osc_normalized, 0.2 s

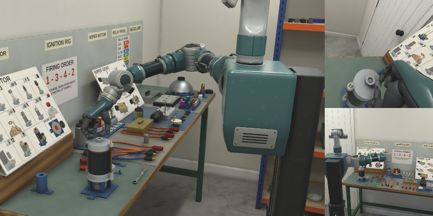R 516 -167 181, -8 16 -98, 77 63 4, 10, tips 18 29 107, 17 65 108, 6 43 74, -10 40 66, -21 39 60. Base. Camera 158 1017 656, 11 -95 -28, -99 -13 4

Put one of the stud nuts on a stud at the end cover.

[0.004, 0.003, 0.002, -0.120, -0.067, 0.104, 0.79, 0.000, 0.000, 0.000, 0.000, 0.000, 0.000, 0.000, 0.000, 0.000, 0.000, 0.000, 0.000, 0.000, 0.000, 0.000, 0.000, 0.000, 0.000]
